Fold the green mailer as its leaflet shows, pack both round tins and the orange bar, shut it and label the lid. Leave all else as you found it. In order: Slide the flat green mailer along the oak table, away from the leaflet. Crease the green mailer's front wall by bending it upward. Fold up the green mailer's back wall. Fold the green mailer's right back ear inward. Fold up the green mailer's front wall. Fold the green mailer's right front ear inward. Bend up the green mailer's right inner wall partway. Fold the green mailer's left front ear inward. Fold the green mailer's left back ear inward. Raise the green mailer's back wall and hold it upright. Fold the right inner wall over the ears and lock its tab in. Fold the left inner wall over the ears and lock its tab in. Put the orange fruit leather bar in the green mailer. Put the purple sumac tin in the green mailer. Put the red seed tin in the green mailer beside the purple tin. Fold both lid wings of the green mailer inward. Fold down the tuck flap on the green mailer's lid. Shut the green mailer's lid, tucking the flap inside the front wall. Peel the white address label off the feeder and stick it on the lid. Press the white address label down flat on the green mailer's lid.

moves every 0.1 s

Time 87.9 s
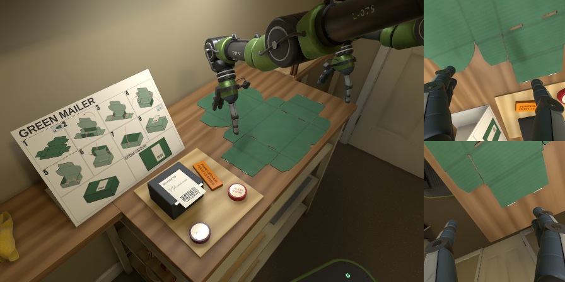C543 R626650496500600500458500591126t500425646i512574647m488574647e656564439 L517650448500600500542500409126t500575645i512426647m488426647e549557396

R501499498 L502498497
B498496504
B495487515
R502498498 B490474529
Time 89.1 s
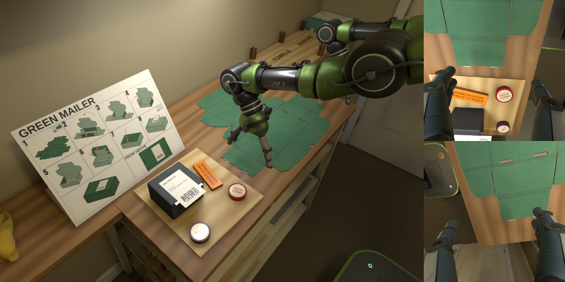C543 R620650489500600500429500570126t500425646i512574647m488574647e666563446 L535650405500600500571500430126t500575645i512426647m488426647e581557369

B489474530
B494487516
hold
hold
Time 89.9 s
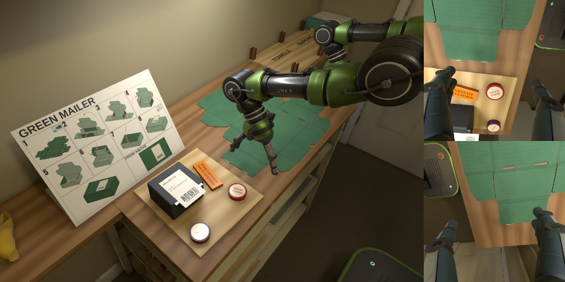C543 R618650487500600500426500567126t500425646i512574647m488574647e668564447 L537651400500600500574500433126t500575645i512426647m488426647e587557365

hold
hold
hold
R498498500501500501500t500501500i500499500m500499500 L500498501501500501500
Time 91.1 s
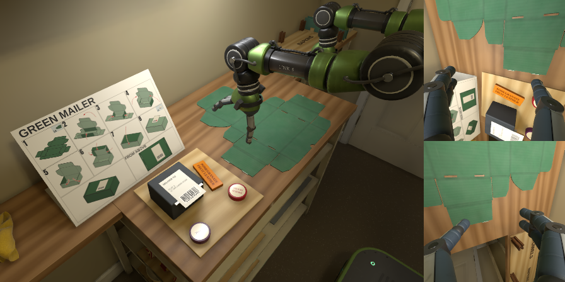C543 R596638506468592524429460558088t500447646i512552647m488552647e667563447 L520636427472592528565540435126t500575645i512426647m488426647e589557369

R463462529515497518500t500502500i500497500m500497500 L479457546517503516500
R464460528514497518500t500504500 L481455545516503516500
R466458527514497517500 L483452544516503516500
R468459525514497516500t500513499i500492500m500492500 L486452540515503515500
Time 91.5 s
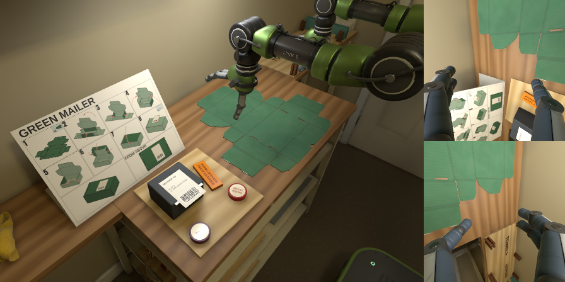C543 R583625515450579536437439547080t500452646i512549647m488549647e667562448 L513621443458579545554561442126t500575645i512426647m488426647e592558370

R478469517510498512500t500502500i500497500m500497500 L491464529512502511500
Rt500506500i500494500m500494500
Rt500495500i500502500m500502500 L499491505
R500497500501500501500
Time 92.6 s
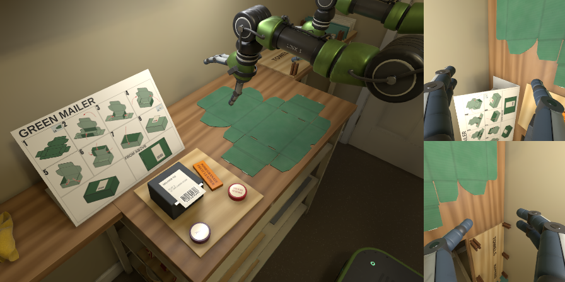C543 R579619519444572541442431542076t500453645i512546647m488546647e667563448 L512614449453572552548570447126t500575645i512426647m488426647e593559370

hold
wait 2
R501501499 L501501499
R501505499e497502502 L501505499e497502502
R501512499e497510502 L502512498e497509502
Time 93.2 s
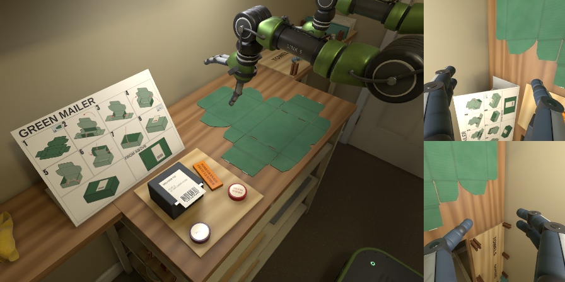C543 R579619519444572541442431542076t500453645i512546647m488546647e667563448 L512614449453572552548570447126t500575645i512426647m488426647e593560370

R501520499e498518502 L502520498e498517502
R501528499e497521502 L501528499e497521502
R501531499e497523502 L501531499e497523503
R501530499e498524502 L501530499e497523503
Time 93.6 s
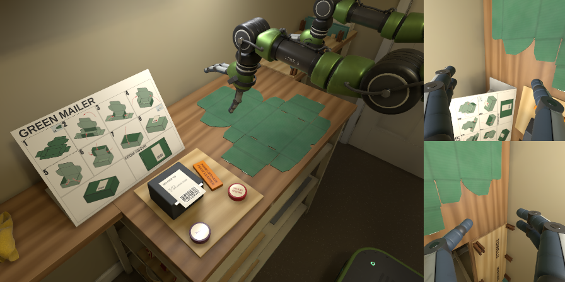C543 R579627519444572541442431542076t500453645i512546647m488546647e667570448 L512623448453572552548569447126t500575645i512426647m488426647e593567370

R502528499e498524502 L501527499e498523502
R502527499e498524502 L502526499e498523502
R502526499e498524502 L502526499e498523502
R501526499e497524502 L502526499e497523502
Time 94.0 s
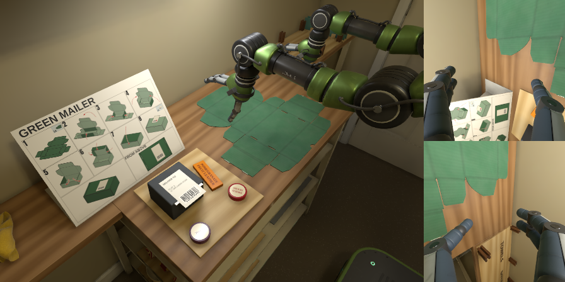C543 R579637519444572541442431542076t500453645i512546647m488546647e667579448 L512632448453572552548570447126t500575645i512426647m488426647e593576370

R501526499e497524502 L501526499e497523502
R501526499e497524502 L501527499e497523502
R501526499e498524502 L501526499e497523502
R501525499e498524502 L501525499e497523502
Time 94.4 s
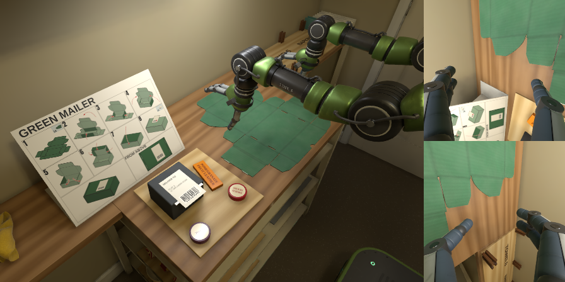C543 R579646519444572541442431542076t500453645i512546647m488546647e667588448 L512641449453572552548570447126t500575645i512426647m488426647e593584370

R501525499e498524502 L501525499e498523502
R501523499e498524502 L501523499e498524502
R501518499e498523502 L501518499e498522502
hold
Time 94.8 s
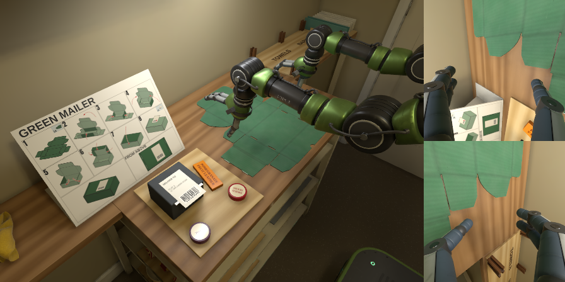C543 R579654519444572541442431542076t500453645i512546647m488546647e667596448 L512649449453572552548570447126t500575645i512426647m488426647e593593370

R502504499
hold
L502500498
hold
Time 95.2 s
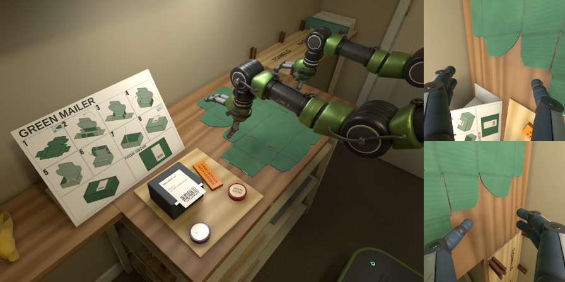C543 R579655519444572541442431542076t500453645i512546647m488546647e667599448 L512650449453572552548570447126t500575645i512426647m488426647e593595370

hold
hold
R500509501 L501509501
R500517503 L500517503
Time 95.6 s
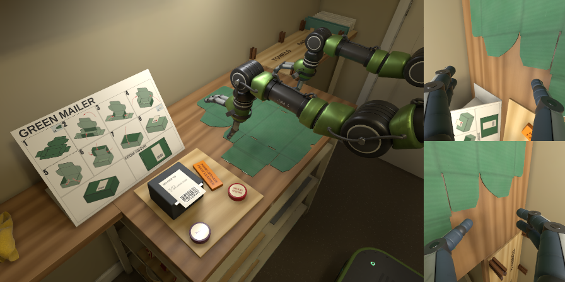C543 R579656519444572541442431542076t500453645i512546647m488546647e667599448 L512651449453572552548570447126t500575645i512426647m488426647e593595370

R501517502 L501517503
R501510501 L501510502
hold
hold
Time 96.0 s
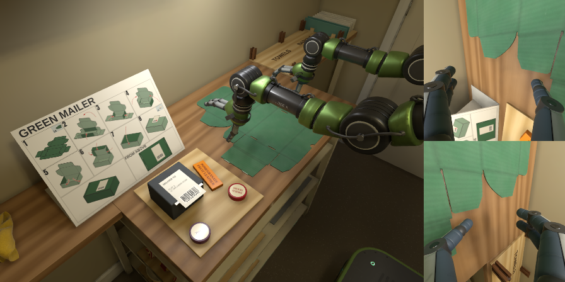C543 R579660520444572541442431542076t500453645i512546647m488546647e666597449 L511655450453572552548570447126t500575645i512426647m488426647e593594371

hold
hold
R501502499 L501501499
R501504500 L500503500
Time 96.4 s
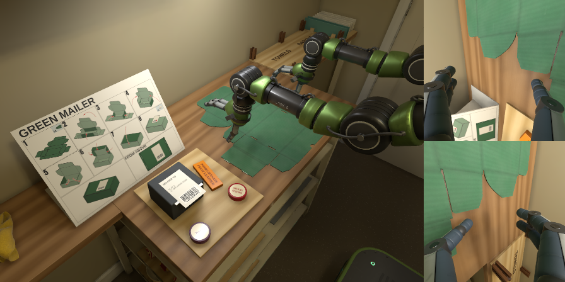C543 R579660520444572541442431542076t500453645i512546647m488546647e666597449 L512655450453572552548570447126t500575645i512426647m488426647e593594371

R501505500 L500505500
R501505500 L500506500
R501506499 L501506499
R501506499 L502506499
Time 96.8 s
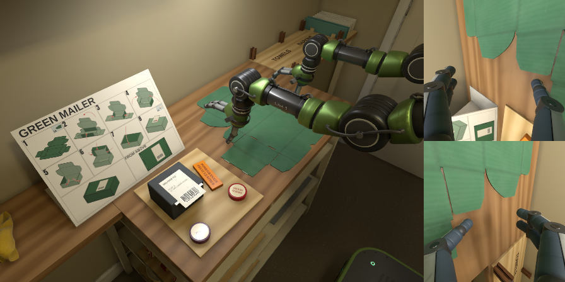C543 R579662520444572541442431542076t500453645i512546647m488546647e666596449 L511658450453572552548570447126t500575645i512426647m488426647e592593372

R501506499 L502506498
R502506499 L502506498
R501498499 L502499499
R502498499 L501498499
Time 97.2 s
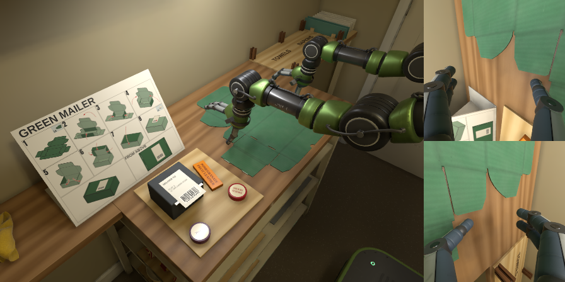C543 R579663520444572541442430542075t500454645i512546647m488546647e665596450 L512659450453572552548569447126t500574646i512426647m488426647e592592372

R501497499t500498500
Rt500499500
Lt500501500
hold
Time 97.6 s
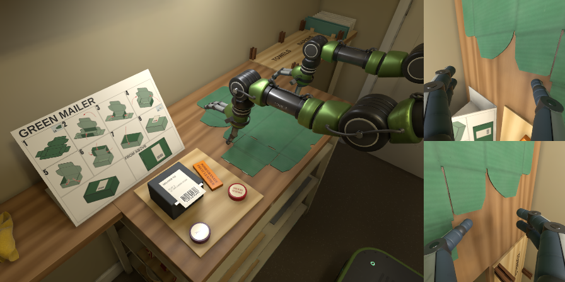C543 R579663520444572541442431542077t500453645i512546647m488546647e666596449 L511658450453572552548569447126t500575646i512426647m488426647e592593372

hold
R502501498 L502500499
R502503497 L503502499
R505503491 L509503497
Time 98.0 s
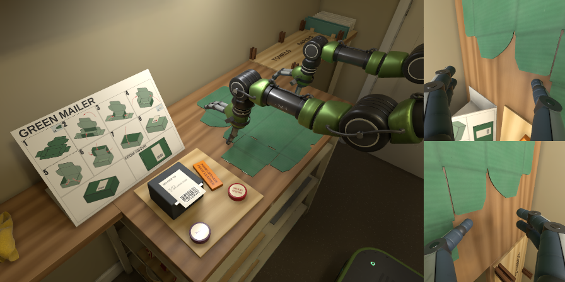C543 R579663520444572541442431542076t500454645i512546647m488546647e666596449 L511658450453572552548570447126t500575646i512426647m488426647e592593372

R508503483 L517503495
R516502476 L526503488t500501499
R525501472t500497500 L532502481500500500500
R532501470t500496500 L534502475
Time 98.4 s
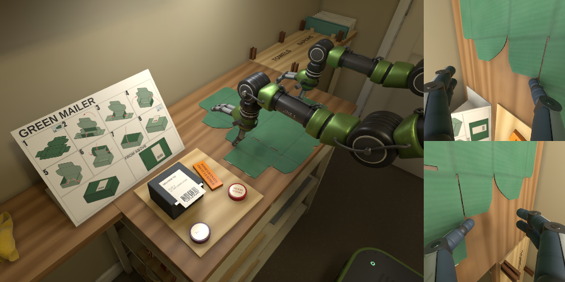C543 R584664513444572541442431542073t500456645i512546647m488546647e671604444 L519659446453572551548569447126t500571647i512426647m488426647e598601368

R535501469t500495500 L535501472t500505497
R536501469t500494500 L535501470t500506497
R536501469t500493500 L535502470
R534501471 L533502472t500506498
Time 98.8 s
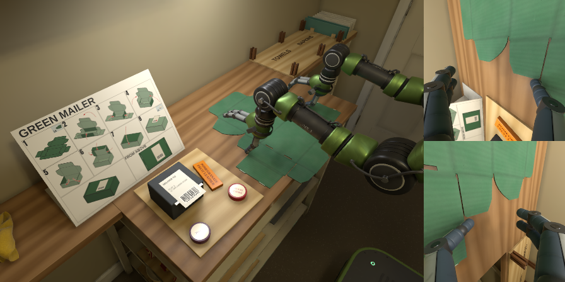C543 R595664503444572541442430542074t500455645i512546647m488546647e682616434 L529659437453572552548570447126t500573646i512426647m488426647e608613359

R531501473t500493500 L530502474
R527501476t500492500 L526502478
R523502480 L522502481t500506498
R517502485t500492500 L517502486
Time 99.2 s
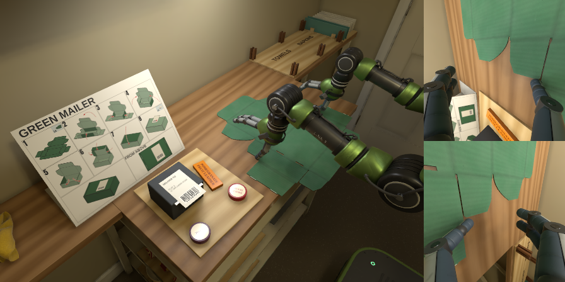C543 R603664496444572541442430542075t500455646i512546647m488546647e690622427 L537658430453572552548570447126t500574646i512426647m488426647e615619352

Lt500506497
Rt500491500
hold
Rt500491499
hold
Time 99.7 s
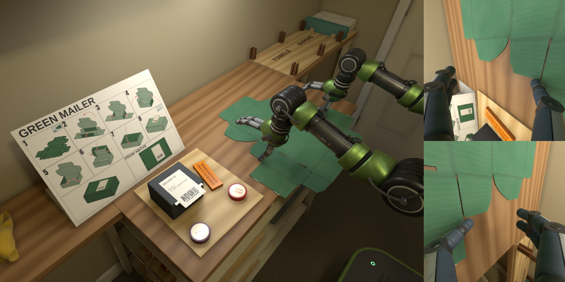C543 R604663495444572541442430542075t500454646i512546647m488546647e692623426 L538659429453572551548569447126t500574646i512426647m488426647e617620350

R502500498t500490499 L502500498
R502491498 L502491498t500507497
R504482492500500501500t500490499 L502482499500497499500
R509475473501499502500 L505477499500489495500t500503499
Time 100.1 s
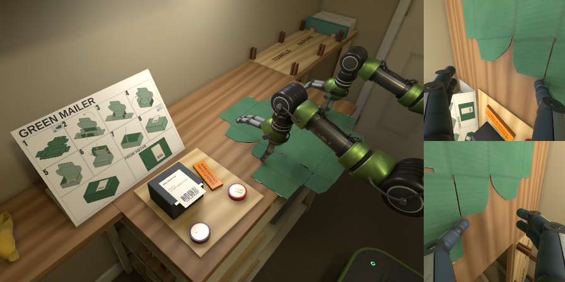C543 R605661494443572541442430542084t500446645i512546647m488546647e693623425 L539656429453572551550569447126t500580643i512426647m488426647e617621350

R515475450502497503500t500502500 L510480499500478490500t500497502
R519483429503495505500t500507501 L512489500500467485500t500495502
R521491416503493506500 L512498502500460481500
R521496410503493506500 L511505504499456479500t500497501
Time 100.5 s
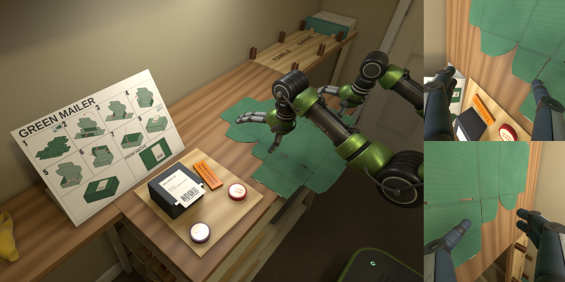C543 R610655471438567540443426537079t500451646i512546647m488546647e703628414 L542653429451580533575559470126t500576645i512426647m488426647e615618354

R520498408503492506500t500502500 L510508505499454477500
R520499408503492506500 L510509505499453477500
R521500408503492506500t500501500 L509509505499452477500
R521500408503492507500 L510509504500452478500
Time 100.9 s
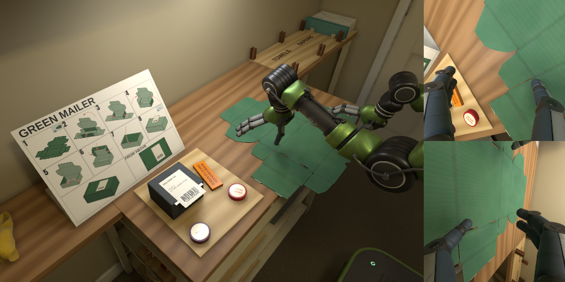C543 R616655442431562537445422529077t500452646i512546647m488546647e722631402 L545656430462592508592537514126t500575645i512426647m488426647e610613360

R520503410503493507500 L509509504500453478500
R514512417504493508500 L509509503500454478500
R506524428504493509500 L508511503500456479500
R496537447504494511500 L507515503500460480500
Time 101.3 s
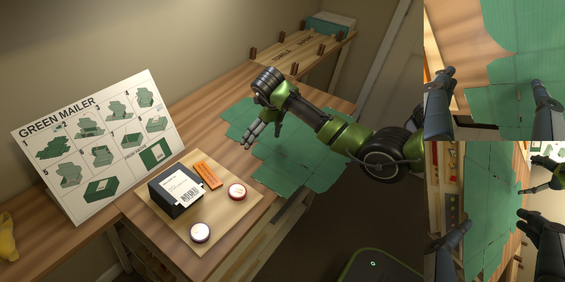C543 R619659416423554535451416522077t500452646i512546647m488546647e737629402 L548660431484599494579516559126t500575645i512426647m488426647e604608363

R486544465504495511500 L506521502500466483500
R477540484503496509500 L504527501500477489500
R471527498502497507500 L503531500
R468507509 L502528499
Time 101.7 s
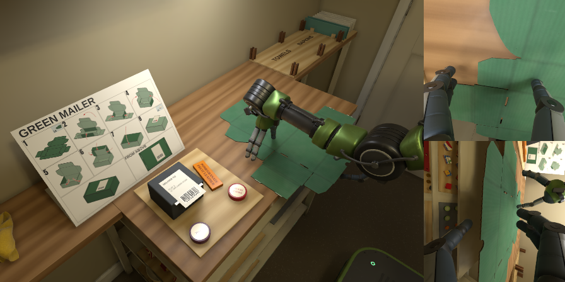C543 R612670411417545533458411517077t500452646i512546647m488546647e737629404 L549669432499600491563507577126t500575645i512426647m488426647e602607364

R471485514501499502500 L501520499
R480461512 L501511499
R487443509
R489433510
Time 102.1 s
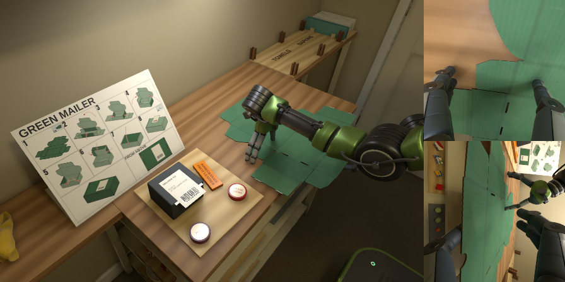C543 R605658414416544533459410516077t500452646i512546647m488546647e730630403 L549671432500600494563504577126t500576645i512426647m488426647e601606363

R486429513
R481430518 Lt500498501
R475433522t500502500
R470438527
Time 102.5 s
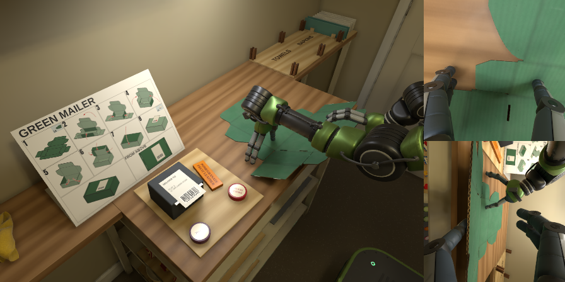C543 R598637420416544533459410516079t500451646i512546647m488546647e719631402 L549671432501600495563503577126t500576645i512426647m488426647e601606363

R465443532t500503500 Lt500497501
R460449536t500504500
R458456538 Lt500497502
R459465537
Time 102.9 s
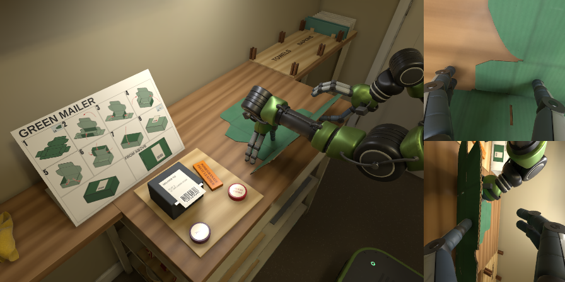C543 R586621431416544533459410516078t500452646i512546647m488546647e699628405 L549671432501600495564503577126t500576645i512426647m488426647e601606363

R469476529t500504500 Lt500496502
R492492508
R517509487
R537527469
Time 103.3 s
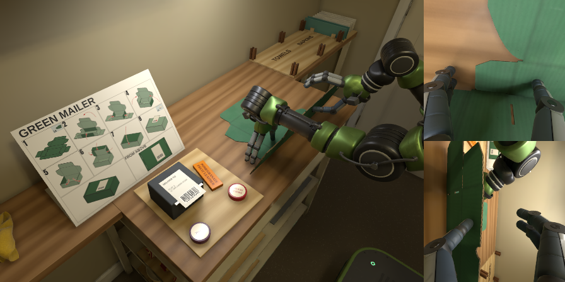C543 R582618435416544533459410516076t500454645i512546647m488546647e692626407 L549671432501600495564503577126t500576645i512426647m488426647e601606363

R546540461 Lt500496502
R547552460
R546554466499500499500
R549546476498500496500t500500499 Lt500495502
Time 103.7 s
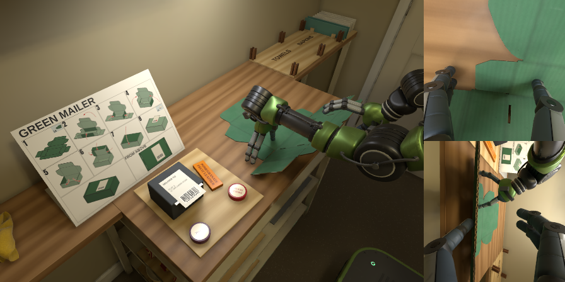C543 R596632422417544533459410516075t500455645i512546647m488546647e713630403 L549671432501600495563503577126t500576645i512426647m488426647e601606363

R555531489497500493500t500499500
R563512503496499489500t500498500
R566497519496498488500 L502504499
R563488540497495491500 L502496499
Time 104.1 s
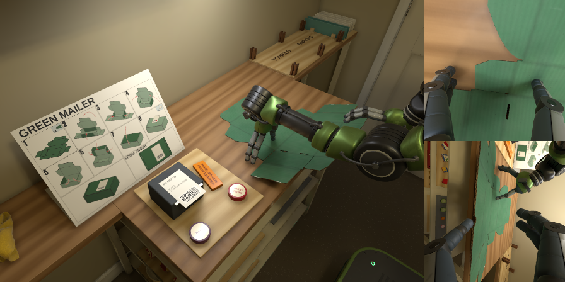C543 R618639422422554530449416519076t500453645i512546647m488546647e729630402 L549671432501600495563503577126t500575645i512426647m488426647e601606363

R558485559499493496500 L502485499
R552484573500491500500 L502474499
R547484579501489503500 L506465501499501503500
R541486582503487505500 L522463505503501505500t500502499
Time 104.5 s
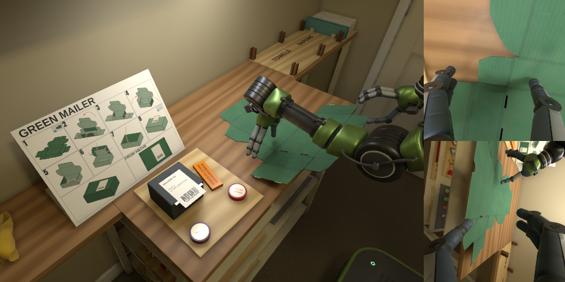C543 R632635441420555522447417515076t500453645i512546647m488546647e735629395 L550664432499600492563506577126t500571647i512426647m488426647e602607363

R533490586504485507500 L539466510507502507500t500503498
R521498590506482509500 L554472514511503510500
R509505592507479512500 L564477517513503512500t500502499
R497511591507477513500 L570485516515503514500
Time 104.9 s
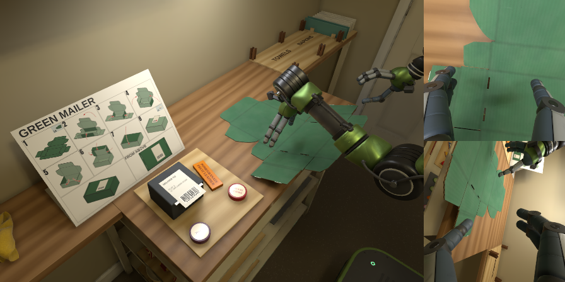C543 R640634472411545505455411499076t500453645i512546647m488546647e723631400 L566654437487599505565505576126t500575645i512426647m488426647e614616358

R488515587508476514500 L573493513518503517500
R481518582507475514500 L571507505520503521500
R476520576506475514500 L564520498521503525500
R470523564502476513500 L548529493521502526500
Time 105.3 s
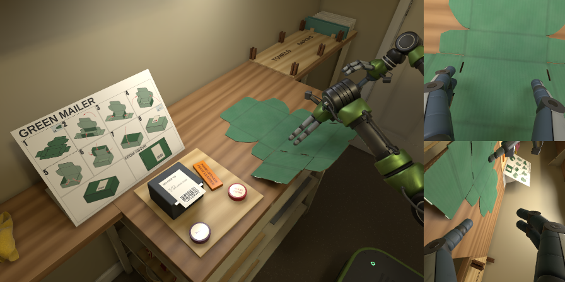C543 R635639495407533485470406484076t500453645i512546647m488546647e713628423 L586656440469592523566504575126t500575645i512426647m488426647e634627342

R464525552498477512500 L531533493520502525500
R460526537494479509500 L516532494516502520500
R459525525492482507500 L508529495512501515500
R458524514491484505500 L503526497509501511500
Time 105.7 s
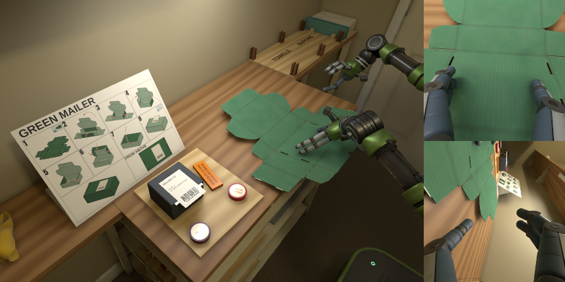C543 R622648509411519458487402484076t500453645i512546647m488546647e703617447 L593667439448575541566506575126t500575645i512426647m488426646e645631325

R453520499493488503500 L502524497
R447516485495492502500 L501523497503500504500
R457511481 L501516498
R473506486
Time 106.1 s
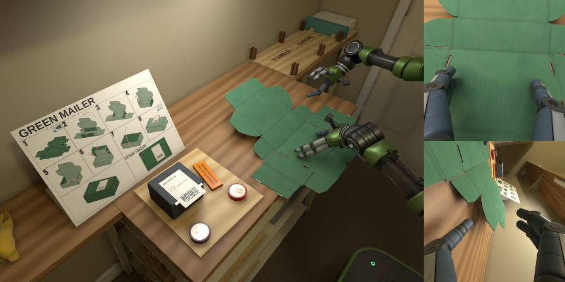C543 R607653506415513449491401489076t500453645i512546647m488546647e692606459 L593670439444570545566505575126t500575645i512426647m488425646e647631321

L500513497
hold
hold
Lt500500501
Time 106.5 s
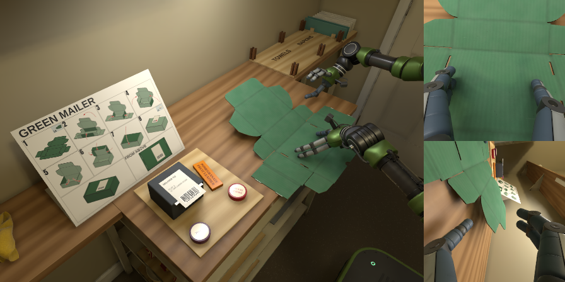C543 R605654505415513449491401489076t500453645i512546647m488546647e690605459 L594670439444569545566505575126t500575645i512426647m488425646e647631321

Lm500502501
hold
R498500500
hold
